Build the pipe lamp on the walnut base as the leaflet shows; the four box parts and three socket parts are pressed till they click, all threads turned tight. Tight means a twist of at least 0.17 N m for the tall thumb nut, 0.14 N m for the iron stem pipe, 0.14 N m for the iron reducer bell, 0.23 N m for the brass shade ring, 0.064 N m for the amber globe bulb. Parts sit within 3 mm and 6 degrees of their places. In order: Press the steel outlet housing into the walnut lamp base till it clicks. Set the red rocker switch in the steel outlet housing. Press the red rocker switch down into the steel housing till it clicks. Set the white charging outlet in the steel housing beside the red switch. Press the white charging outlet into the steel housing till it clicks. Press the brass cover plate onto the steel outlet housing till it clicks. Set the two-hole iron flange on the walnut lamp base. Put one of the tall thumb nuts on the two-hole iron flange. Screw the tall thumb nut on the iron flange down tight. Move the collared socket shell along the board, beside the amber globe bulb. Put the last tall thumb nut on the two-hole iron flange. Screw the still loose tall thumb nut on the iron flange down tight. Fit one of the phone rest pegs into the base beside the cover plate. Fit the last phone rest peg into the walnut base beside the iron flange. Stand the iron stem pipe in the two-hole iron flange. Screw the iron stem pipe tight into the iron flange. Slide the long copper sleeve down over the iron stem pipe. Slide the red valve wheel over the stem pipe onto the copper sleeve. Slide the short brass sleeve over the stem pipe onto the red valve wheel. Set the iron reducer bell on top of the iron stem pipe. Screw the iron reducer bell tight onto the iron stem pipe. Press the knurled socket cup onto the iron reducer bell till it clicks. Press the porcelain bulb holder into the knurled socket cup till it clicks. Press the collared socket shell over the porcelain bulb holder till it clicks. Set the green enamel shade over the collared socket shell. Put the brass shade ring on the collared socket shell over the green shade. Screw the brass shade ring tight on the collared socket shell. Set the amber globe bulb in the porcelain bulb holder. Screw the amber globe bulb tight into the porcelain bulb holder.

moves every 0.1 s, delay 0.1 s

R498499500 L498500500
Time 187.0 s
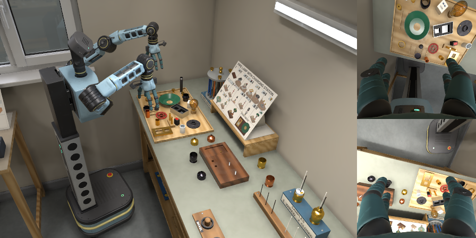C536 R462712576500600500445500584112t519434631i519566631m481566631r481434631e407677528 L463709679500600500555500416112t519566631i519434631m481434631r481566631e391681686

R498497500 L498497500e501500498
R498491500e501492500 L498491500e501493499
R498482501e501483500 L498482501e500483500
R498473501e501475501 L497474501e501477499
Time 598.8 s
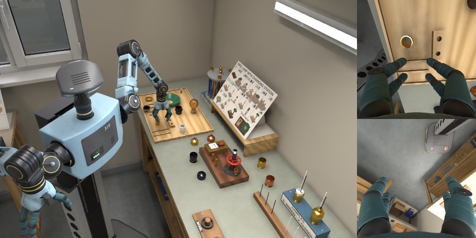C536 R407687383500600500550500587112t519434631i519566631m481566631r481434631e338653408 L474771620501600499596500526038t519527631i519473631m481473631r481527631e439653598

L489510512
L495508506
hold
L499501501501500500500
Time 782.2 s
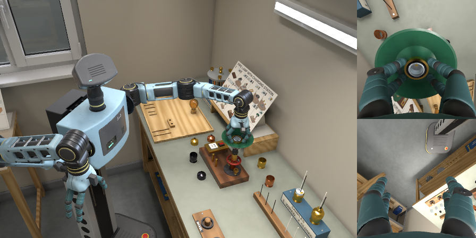C536 R432687399500600500537500593112t519434631i519566631m481566631r481434631e360653415 L572730524500600500401500483039t519528630i519472631m481472631r481528631e511689569

L499500501500429500500
L499499501500428500500t499501500r500501500
L498499501500428500500m500499500
L498499501500428500500
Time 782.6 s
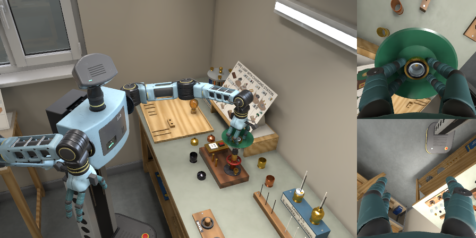C536 R432687399500600500537500593112t519434631i519566631m481566631r481434631e360653415 L572730524500600500445500417040t519528630i519472631m481472631r481528631e511689569

L499500501500428500500
L499500501500428499500i500499500
L499500501500428499500
L499499501500429500500
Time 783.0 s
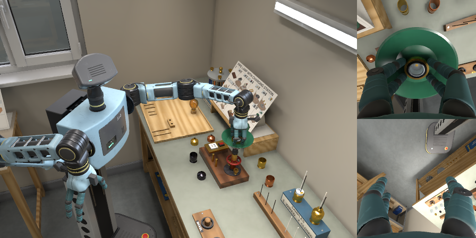C536 R432687399500600500537500593112t519434631i519566631m481566631r481434631e360653415 L572730524500600500514500401041t518528630i519472631m481471631r481529631e511690569

L499499501500428500500
L499499501500428500500
L499499501500428500500
L499499501500429500500
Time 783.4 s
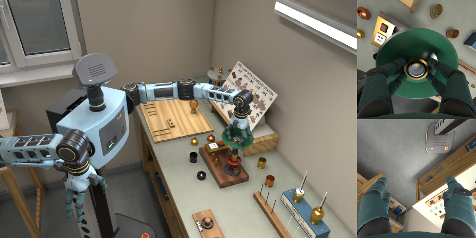C536 R432687399500600500537500593112t519434631i519566631m481566631r481434631e360653415 L572730524500600500587500451041t518529630i519471631m481471631r481529631e511690569

L499500501500428500500
L498500501500428500500
L498500501500428500500
L498499501500428500500
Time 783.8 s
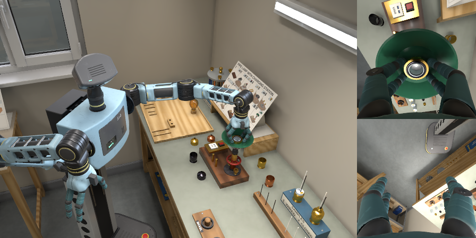C536 R432687399500600500537500593112t519434631i519566631m481566631r481434631e360653415 L572730524500600500598500521041t518529630i519471631m481471631r481529631e511690568

L499499501500428500500
L499500501500428500500
L499500501500429500500
L499500501500429499500e500498500
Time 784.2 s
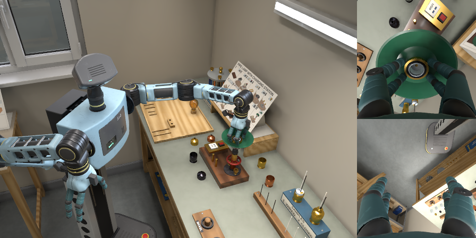C536 R432687399500600500537500593112t519434631i519566631m481566631r481434631e360653415 L571730524500600500542500591041t518529630i519471631m481471631r481529631e511691568

L499499501500430499500
L499499501500440499500
L499499501499453500500
L499500501499471500500
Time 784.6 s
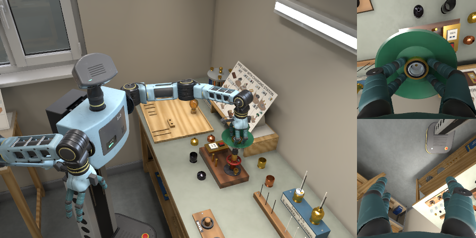C536 R432687399500600500537500593112t519434631i519566631m481566631r481434631e360653415 L572730524500600501468500595041t518529630i519471631m481471631r481529631e511690569

hold
hold
hold
hold
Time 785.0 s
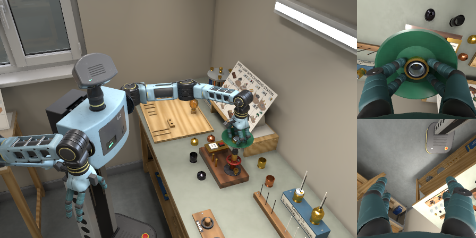C536 R432687399500600500537500593112t519434631i519566631m481566631r481434631e360653415 L572730524500600500451500587041t518529630i519471631m481471631r481529631e511691569

L499499501500506500500t500496500i500504500m500504500r500496500
L499499501500513500500
L499499501500527500500i500504500m500504500r500496500
L499500501500540500500t500501500i500499500m500499500r500496500
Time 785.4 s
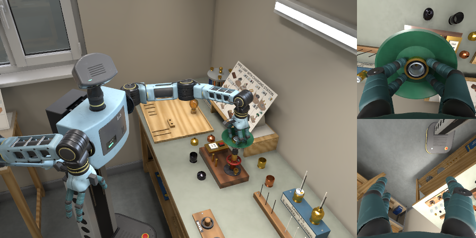C536 R432687399500600500537500593112t519434631i519566631m481566631r481434631e360653415 L572730524500600500463500593036t519526631i519473631m481474631r481526631e511690569

L499500501500554500500t500498500i500504500m500504500
L499500501500564500500t500494499i500510498m500510498r500491498
L498500501500570500500t500490498i500516496m500516496r500486496
L498500501500572500500
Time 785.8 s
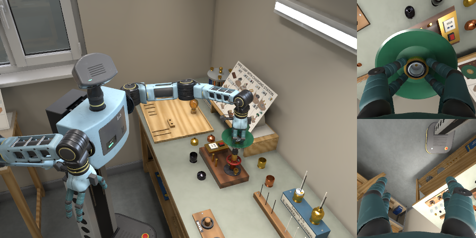C536 R432687399500600500537500593112t519434631i519566631m481566631r481434631e360653415 L572730524500600500519500598035t519525631i519474631m481475631r481525631e511690569

L499499501500573500500
L499499501500573500500m500513496
L499499501500573500500
L498499501500573500500
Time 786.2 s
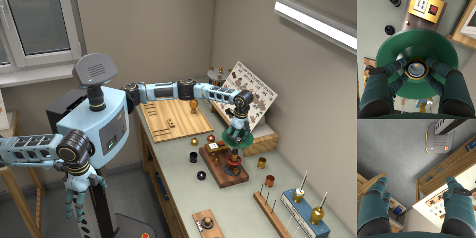C536 R432687399500600500537500593112t519434631i519566631m481566631r481434631e360653415 L572730524500600500585500552034t519525631i519475631m481476631r481524631e511690569

L498499501500574500500
L499499501500574500500
L499499501500574500500
L499499501500573500500
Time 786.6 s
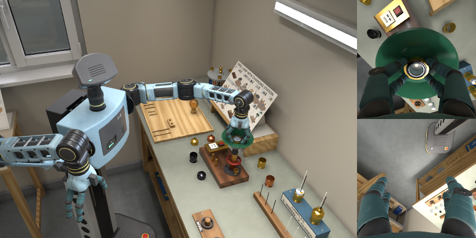C536 R432687399500600500537500593112t519434631i519566631m481566631r481434631e360653415 L572730524500600500596500471034t519525631i519475631m481476631r481524631e511690569

L498499501500573500500
L499500501499573500500
L499500501499573500500
L499499501500573500500
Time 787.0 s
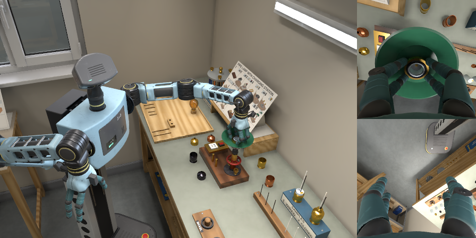C536 R432687399500600500537500593112t519434631i519566631m481566631r481434631e360653415 L572730524500600500533500406034t519525631i519475631m481476631r481524631e511689569

L499499501500573500500
L499499501500574500500
L499500501500574500500
L499500501500574500500
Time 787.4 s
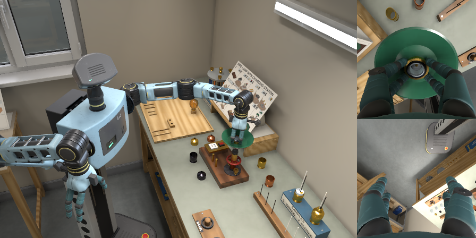C536 R432687399500600500537500593112t519434631i519566631m481566631r481434631e360653415 L571730524500600500452500412034t519525631i519475631m481476631r481524631e511689569

L499500501500573500500
L499499501500573500500
L499499501500573500500
L499500501500571500500
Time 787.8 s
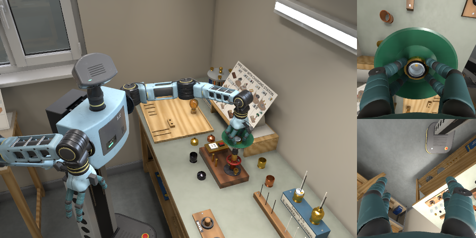C536 R432687399500600500537500593112t519434631i519566631m481566631r481434631e360653415 L572730524500600500403500477034t519525631i519475631m481476631r481524631e511689569

L499500501500561500500
L499499501500548500500
L499499501500529500500
hold
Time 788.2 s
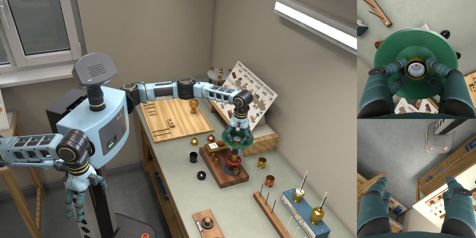C536 R432687399500600500537500593112t519434631i519566631m481566631r481434631e360653415 L572730524500600500407500537034t519525631i519475631m481476631r481524631e511689569

L499499501500505500500
hold
hold
hold
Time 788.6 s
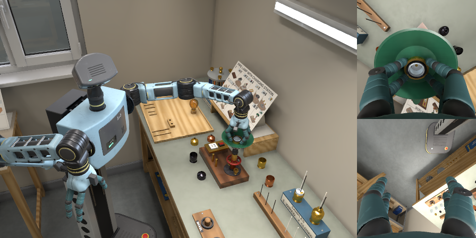C536 R432687399500600500537500593112t519434631i519566631m481566631r481434631e360653415 L572730524500600500409500541034t519525631i519475631m481476631r481524631e511689569

L498499501500499500500t500496499i500507498m500506498r500493498
L498499501500497500500t500499500i500499500m500499500r500499500
L499499501500490500500t500502500i500498500m500498500r500502500
L499500501500481500500t500503500i500497500m500498500r500503500
L499500501500467500500
